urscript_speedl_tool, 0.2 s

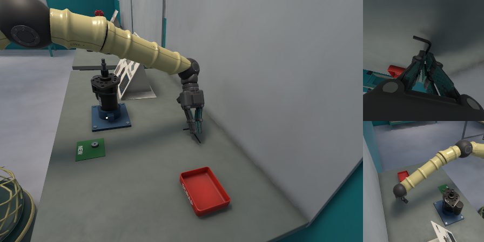R 92 415 604, 20 83 -52, 93 1 36, 5. Base. Camera 464, 5 53 84, 100 -9 0

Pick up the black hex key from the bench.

speedl(in_tool([0.017, -0.096, -0.159, 0.48, 0.49, 0.90]), a=5)
rq_move(255)
set_base([0.000, 0.000, 0.00])
